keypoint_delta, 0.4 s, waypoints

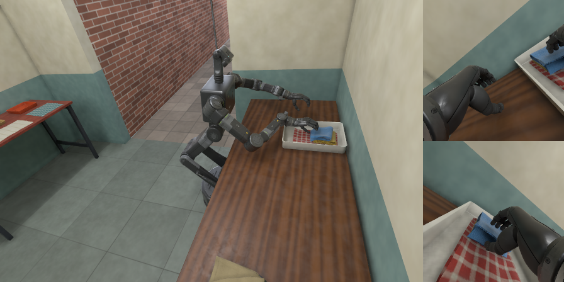R 564 927 1303, 64 75 -17, 72 -66 -23, 44, tips 15 17 125, 21 76 125, 4 77 125, -13 77 122, -28 79 109. L 568 873 1522, 46 87 -20, -82 50 27, 59, tips 15 -10 125, 21 -84 126, 4 -84 126, -13 -84 122, -27 -86 109. Base. Camera 986, -8 58 81, 99 13 0

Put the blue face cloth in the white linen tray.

R520497493510493499501497501t500500500i500499500m500500500l500500500 L500500500496502501504498499t500500500i500500500m500500500r500500500
